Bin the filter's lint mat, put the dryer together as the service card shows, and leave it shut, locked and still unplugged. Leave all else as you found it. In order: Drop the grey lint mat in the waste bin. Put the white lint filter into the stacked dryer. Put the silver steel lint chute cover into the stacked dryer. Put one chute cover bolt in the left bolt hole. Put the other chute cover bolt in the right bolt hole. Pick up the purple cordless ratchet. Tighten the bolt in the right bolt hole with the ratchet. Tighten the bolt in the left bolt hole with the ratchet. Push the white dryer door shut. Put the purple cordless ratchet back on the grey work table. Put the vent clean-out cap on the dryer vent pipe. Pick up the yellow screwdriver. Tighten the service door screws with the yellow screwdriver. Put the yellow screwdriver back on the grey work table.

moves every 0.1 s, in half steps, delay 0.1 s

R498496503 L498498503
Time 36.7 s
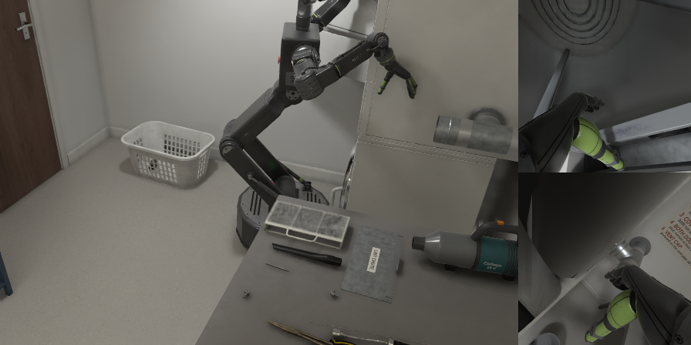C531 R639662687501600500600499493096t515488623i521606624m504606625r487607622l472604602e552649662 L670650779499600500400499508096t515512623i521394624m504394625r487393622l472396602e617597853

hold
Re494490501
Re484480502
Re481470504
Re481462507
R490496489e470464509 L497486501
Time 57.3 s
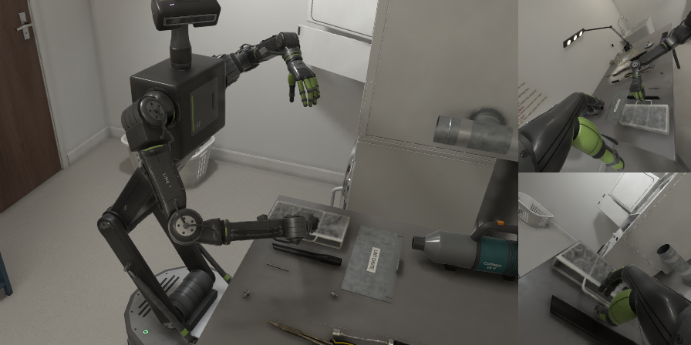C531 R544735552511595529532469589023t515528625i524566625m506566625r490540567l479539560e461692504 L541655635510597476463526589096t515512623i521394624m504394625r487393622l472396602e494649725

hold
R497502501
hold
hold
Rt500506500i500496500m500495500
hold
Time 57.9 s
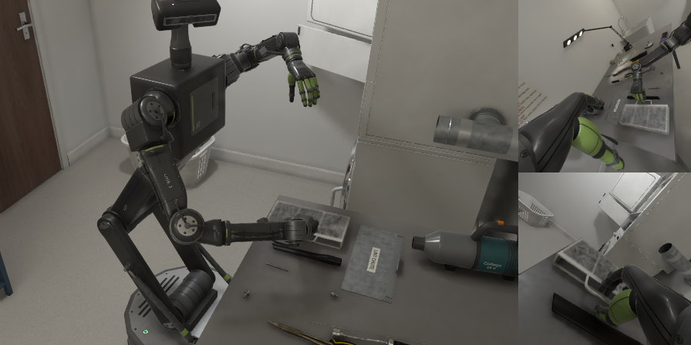C531 R544737552511595529532469590022t515529625i524565625m506565625r490540567l479539560e461692505 L541655635510597476463526589096t515512623i521394624m504394625r487393622l472396602e494649725

Ri500496500m500495500
Rt500505500i500496500m500495500
Rt500505500i500496500m500495500
Rt500505500i500496500m500495500
Rt500505500i500495500m500495500
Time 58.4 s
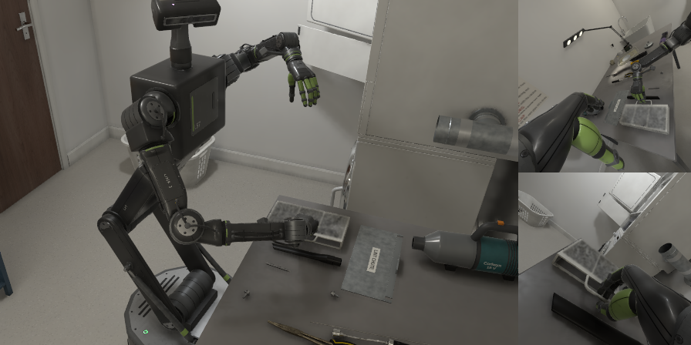C531 R544737552511595529532469590006t515537625i524559625m506557626r490540567l479539560e461692505 L541655635510597476463526589096t515512623i521394624m504394625r487393622l472396602e494649725

Rt500505500i500495500m500500499
Rt500500499i500495500m500501499
Rt500503499i500499500m500498499
Rt501511496i499496498m499493498r500500498l500500499
Rt502520493i498493497m499490497r500500497l500500497
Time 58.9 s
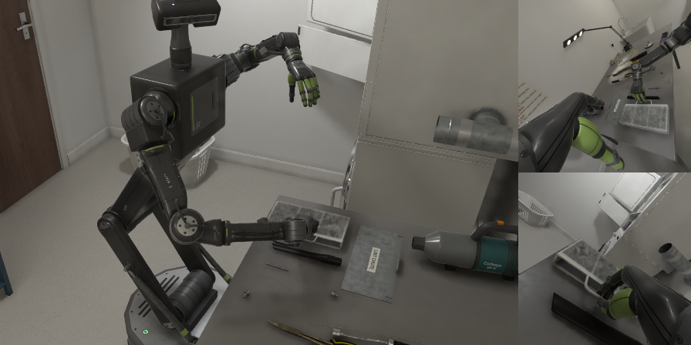C531 R544737552511595529532469590002t515539625i524555626m507556625r490540566l479539560e461692505 L541655635510597476463526589096t515512623i521394624m504394625r487393622l472396602e494649725

Rt503525490i497489496m499488495l501500497
Rt502522491i498490496r500500497
Rr500500497l501501498
Rl500500498
Rt502517492m499492496r500500497l500500498
R497494501r499500497l500500498
R501478506l500501498
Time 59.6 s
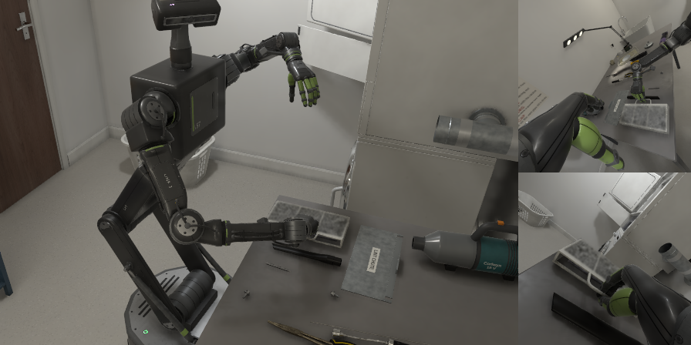C531 R544737552511595529532469589000t516547623i524554625m506551624r491540561l479540555e461692505 L541655635510597476463526589096t515512623i521394624m504394625r487393622l472396602e494649725

R502462511r500501497l500501498
R503454514l500501498e510484488
R504452517r500501498l500501498
R504452517r499501499
R505454518r499501499l500501499
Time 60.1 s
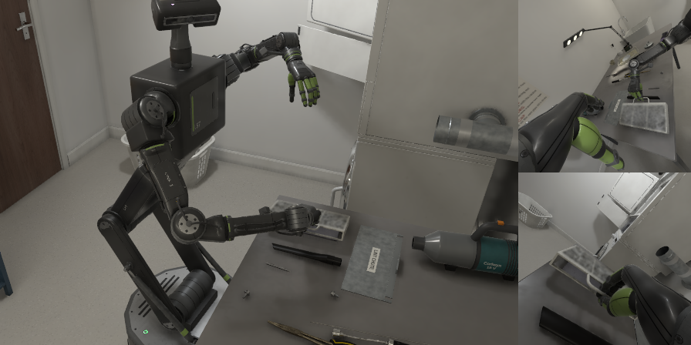C531 R545727556511595529532469590000t516547622i524554625m505550624r490541557l478541552e464689503 L541655635510597476463526589096t515512623i521394624m504394625r487393622l472396602e494649725

R506456520504500498500r500501499
R505458525508500498500r500502499
R507460526511500498500
R509462527512500496500
R508464529512500496500
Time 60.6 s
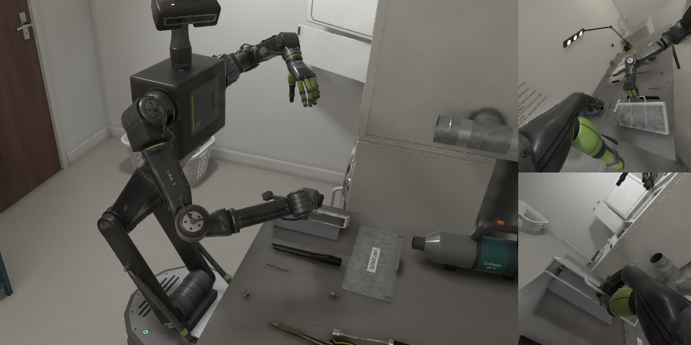C531 R548716563512593535531463587000t516547622i524554625m505550624r490543556l478542551e467688504 L541655635510597476463526589096t515512623i521394624m504394625r487393622l472396602e494649725

R509464530512500496500
R509466530510500495500
R510468533513500494500
R509470534513500494500
R509472534513500494500
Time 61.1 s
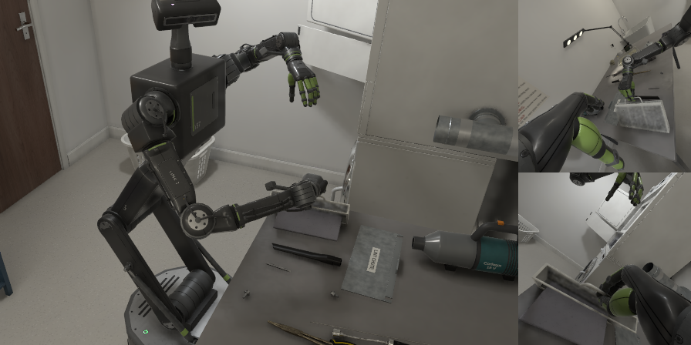C531 R551707572516588545529452583000t516547622i524554625m505550624r490543556l478542551e470690508 L541655635510597476463526589096t515512623i521394624m504394625r487393622l472396602e494648725

R509470534513500494500
R508468531512500496500
R509464527508500498500
R506460520506500499500
R504456517
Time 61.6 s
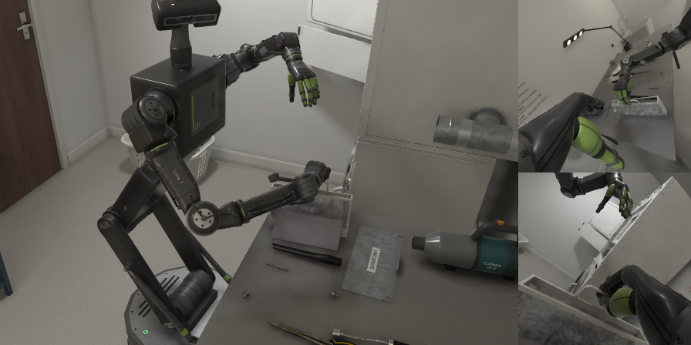C531 R554699581519582553528443578000t516547622i524554625m505551624r490543556l478542551e473690512 L541655635510597476463526589096t515512623i521394624m504394625r487393622l472396602e494648725

R503456514
R501456513
R501456513
R501456513e519478496
R502454511
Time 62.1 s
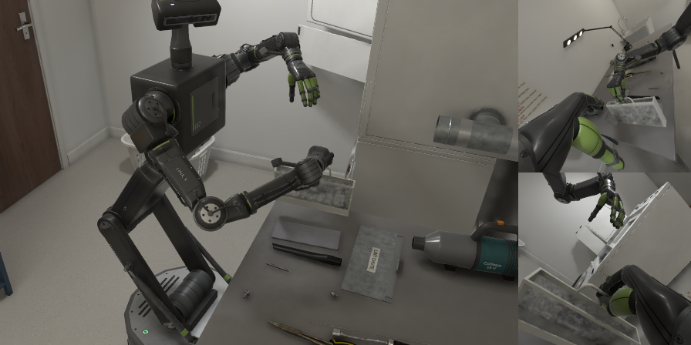C531 R556688585519582554527443577000t516547622i524553625m505550624r490543556l478542551e478685512 L541655635510597476463526589096t515512623i521394624m504394625r487393622l472396602e494648725

R502456511
R502458511
R500474507
R497490501
hold
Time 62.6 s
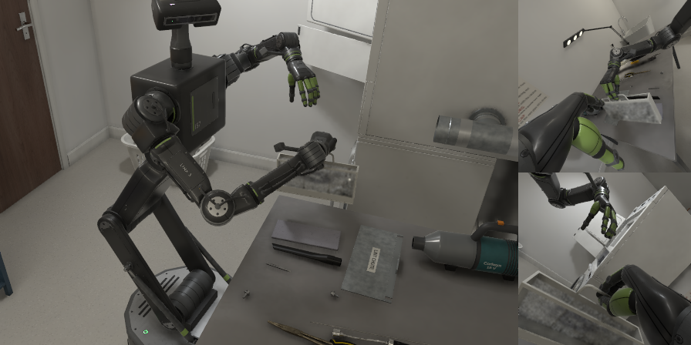C531 R557679588519582554527443577000t516547622i524553625m505550624r490543556l478542551e482682512 L541655635510597476463526589096t515512623i521394624m504394625r487393622l472396602e494648725

R497496498
L497498498
hold
hold
hold
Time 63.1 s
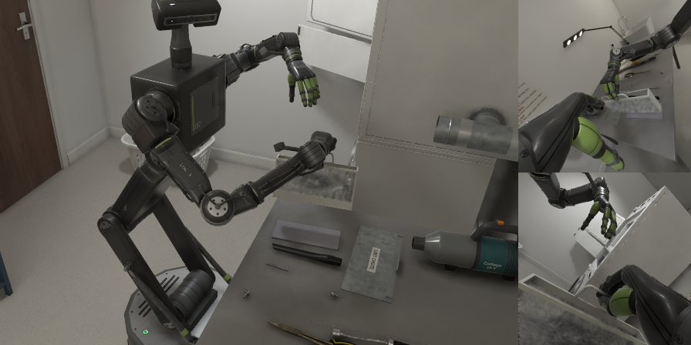C531 R556679587519582554527443577000t516547622i524553625m505550624r490543556l478542551e481682512 L541655635510597476463526589096t515512623i521394624m504394625r487393622l472396602e494648725

Lt500501500i500498500
Lt500507497i500492496m500495498r500498499
Lt498514492i500486492m500487492r500491495l499495497
Lt500520488i500480487m500484489r500488492l499491494
Lt501518487i500481485m500484488r500480485l498484486
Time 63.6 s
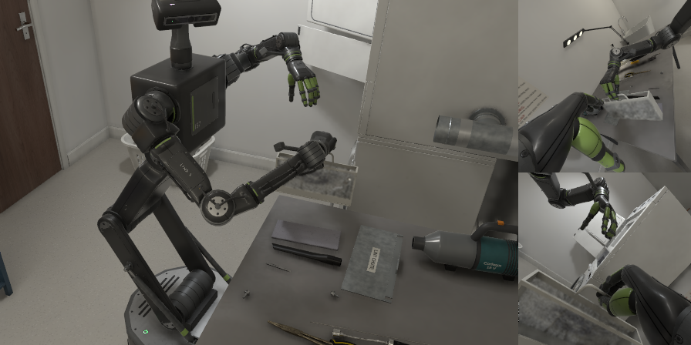C531 R557679587519582554527443577000t516547622i524553625m505550624r490543556l478542551e481682512 L541655635510597476463526589096t514521619i521387621m504386621r487388619l471393601e494648725

Lt500511490i500488489l498484485
Lt500505494i500494493m500491493r500490492
Lt500502497m500495496r500495496
Rt501516492 Ll500497496
R492482490498506499500 L498504492t500493507i500512510m500512510r500511509l503511511
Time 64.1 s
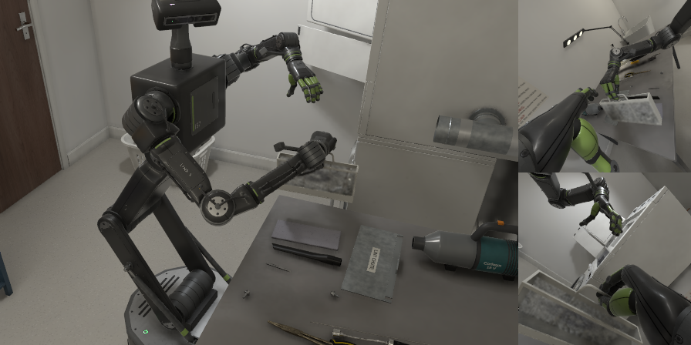C531 R557679587519582554527443577000t516547622i524553625m505550624r490543556l478542551e481682512 L541655635510597476463526589096t515536607i521371607m504370609r487370605l469376585e494648725

R485454476498514499500t502517492 L503514481503504499500t500488510i500511510m500512510l503511511
R477428462501520498500 L507526467504510500500i500512510m500513510r500512510l502512511
R473414454501524498500 L510534454504512500500t500491505i500510506m500509505r500511508l500505504
R469408452500526500500 L513540451506512499500t500494503i500508504r500505503l499503502
R469406452500528500500 L513540451506512499500t500496502i500506503m500505503r500506503
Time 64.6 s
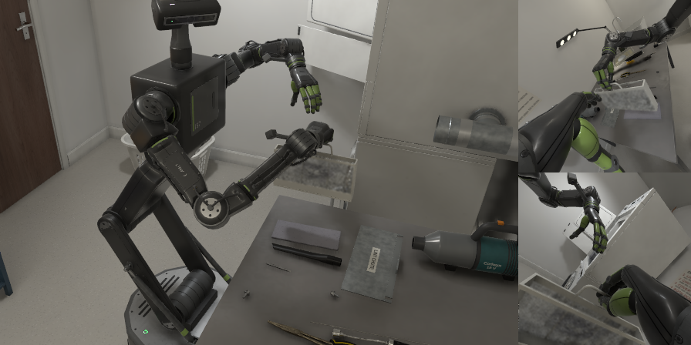C531 R552663579528582550539443572000t516548622i524553625m505550624r490543556l478542551e477675501 L544661627507597478470523592096t515523617i521386619m504385620r487385617l473392599e502641723

R469408452500528500500 L514540452506512499500t500496502i500503502
R469408452502528501500 L513540451504512500500t500496503m500502502
R469408449502528501500 L513542451504512500500t500496501i500506502m500504501
R466410445500530500500 L513542451504512498500t500504498i500501500m500501500
R466414442500532500500 L513540451504512498500t500496501i500501500m500501500
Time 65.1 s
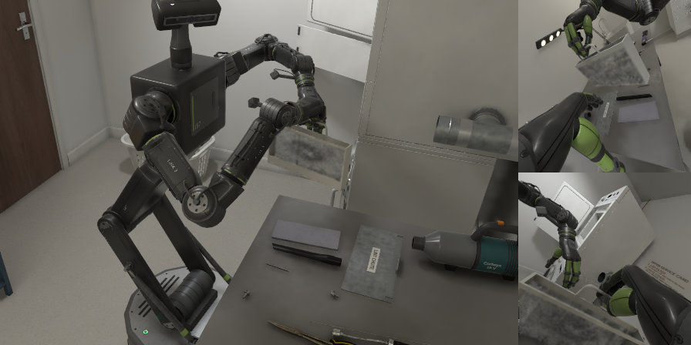C531 R545639565540582541557443559000t516548622i524553625m505550624r490543556l478542551e473662490 L548674614505598483481518596096t515517620i521393623m504390623r487389619l473395601e518632716

R464416441500532500500 L513538451506512499500t500499501i500497499m500499500l499496498
R462418440500534500500 L513540451504512500500m500499500
R461420439500534500500 L513540451504512500500e556478446
R462422437500534500500 L513540451506512499500t500501500e555480440
R462426437500536500500 L515540450506512499500e553488436
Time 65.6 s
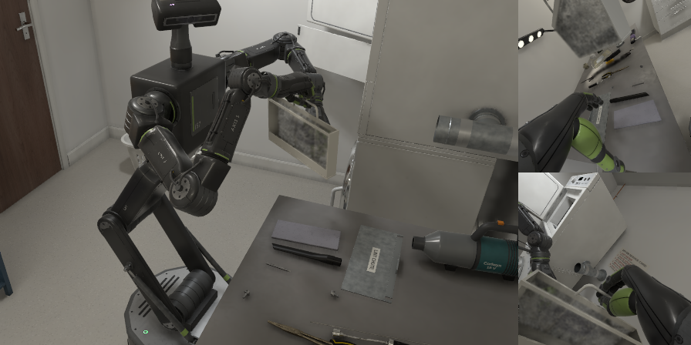C531 R536617549551582527572443538000t516548622i524553625m505550624r490543556l478542551e468646481 L552685601502599487492513599096t515516621i521390622m504390623r487389619l472391599e534626701

R460432436498536499500 L513542451504512500500l500501500e548496436
R462434437498536499500 L513540451503512499500
R461438439500536500500 L514538452504512498500
R461446439500536500500 L514540452506512499500
R464454438500536500500 L514540452504512500500
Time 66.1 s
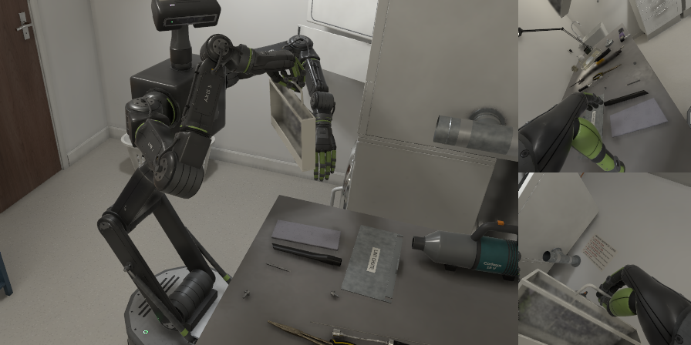C531 R526600531557582509581442512000t516548622i524553625m505550624r490543556l478542551e460631477 L557697588501600492504508600096t515517621i521390622m504390623r487389619l472392599e546627684

R464462438500536500500 L513540454504512500500
R462470440499536502500 L513540454506512499500
R464476441497536501500 L513540451506512499500
R465482444498534499500e456474491 L514542452503512499500
R466486445500534500500e444474488 L514542452503512499500
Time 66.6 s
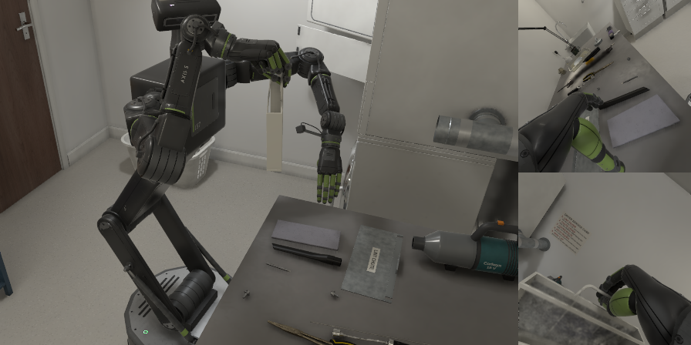C531 R517592513557582489580442485000t516548622i524554625m505550624r490543556l478542551e451622474 L561709574500600497516503599096t515517621i521390622m504390623r487389619l472392599e552635667

R467488448500532500500e452476493 L511536457506512499500
R469488452498530499500e458482495 L508528465504510498500
R477490466498522499500e467488496 L507518478501506498500
R489494488e484492499 L503508492500502500500
hold
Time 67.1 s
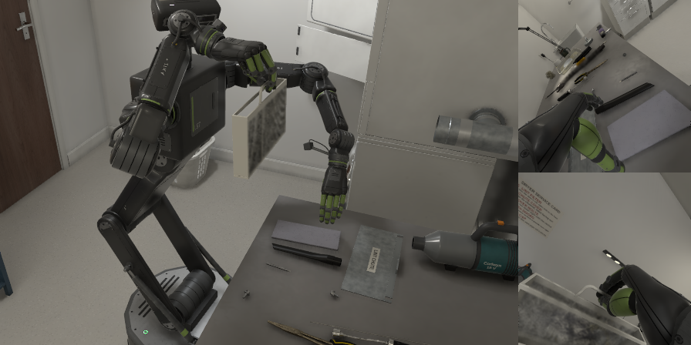C531 R509590500553581476574442465000t516548622i524554625m505550624r490543556l478542551e441618473 L564717565500600500524500597096t515517621i521390622m504390623r487389619l472392599e554641655

hold
hold
hold
hold
hold
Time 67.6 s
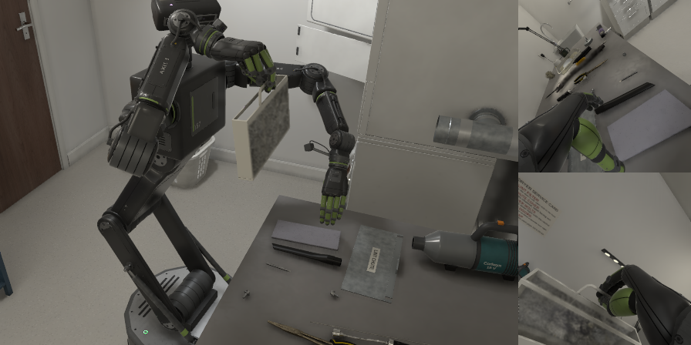C531 R510590500552582475574442465000t516548622i524554625m505550624r490543556l478542551e441618473 L564717565500600500524500597096t515517621i521390622m504390623r487389619l472392599e554641655

hold
R498496506 L501498506
R500496507
hold
hold
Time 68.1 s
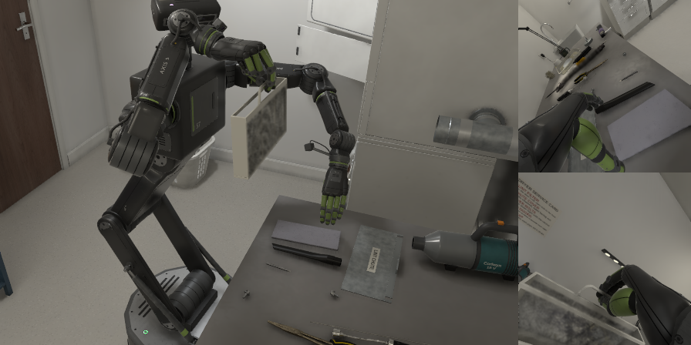C531 R510590501552582475574442465000t516548622i524554625m505550624r490543556l478542551e441617473 L564717566500600500524500597096t515517621i521390622m504390623r487389619l472392599e554641656

hold
L499524502
L502550501
R498498503 L502564501e496538483
L500566500e495540482
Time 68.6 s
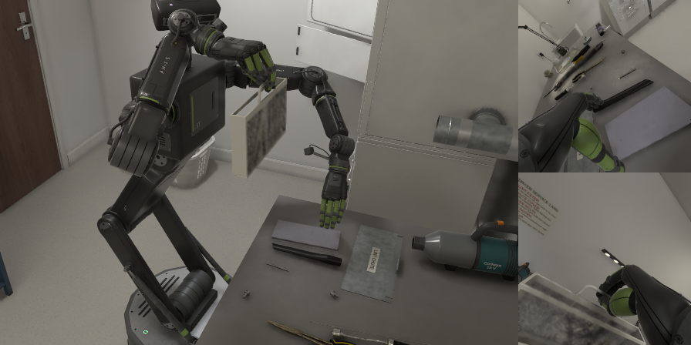C531 R510590501552582475574442465000t516548622i524554625m505550624r490543556l478542551e441617473 L564725565500600500524500597096t515517621i521390622m504390623r487389619l472392599e553647654

L500562500e493540486
L499552502
L499542502
L499534502
L499520502
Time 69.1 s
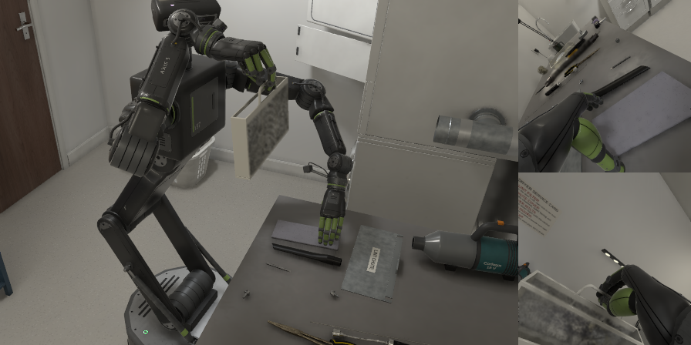C531 R510590501552582475574442465000t516548622i524554625m505550624r490543556l478542551e441618473 L564740565500600500524500597096t515517621i521390622m504390623r487389619l472392599e552656650

hold
hold
hold
L501500503
L499504502
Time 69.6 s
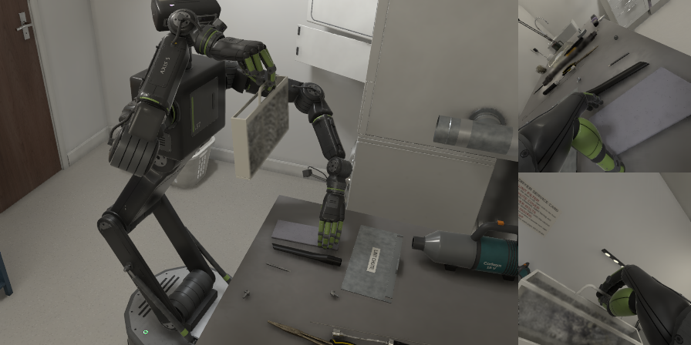C531 R510590501552582475574442465000t516548622i524554625m505550624r490543556l478542551e441618473 L564742565500600500524500597096t515517621i521390622m504390623r487389619l472392599e551657650

L499508502
L499508502
L499510502
L499510502
L498498503
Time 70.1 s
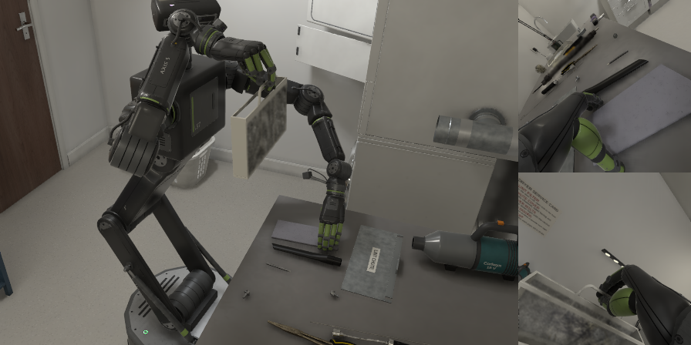C531 R510590501552582475574442465000t516548622i524554625m505550624r490543556l478542551e441618473 L565744565500600500524500597096t515517621i521390622m504390623r487389619l472392599e551659650

hold
hold
hold
hold
hold
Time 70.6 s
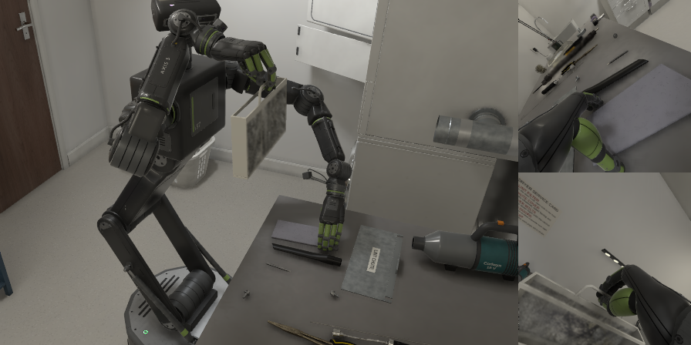C531 R510590501552582475574442465000t516548622i524554625m505550624r490543556l478542551e441618473 L565744565500600500524500597096t515517621i521390622m504389623r487389619l472392599e551659650

Lt500498501i500502501m500503502r500503502l500504503
Lt500494502i500504502m500505502r500504502l500505504
Lm500505502r500504502
Lt500496502i500503502m500506502r500505501
Li500503501l501502501
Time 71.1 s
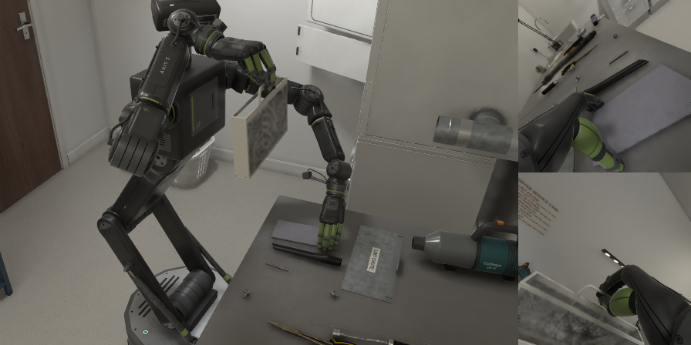C531 R510590501552582475574442465000t516548622i524554625m505550624r490543556l478542551e441618473 L564744565500600499524501597096t515512623i521394624m504391624r487393621l472396603e551659650

Lt500498501i500503501m500505501r500506500l501503502
Lt500497501i500503501m500506501r500506500
L500500504t500497501i500508501r500506500l500501500
Lt500495501r500506500l500504502
Lt500494500m500499500r500506500l500505502
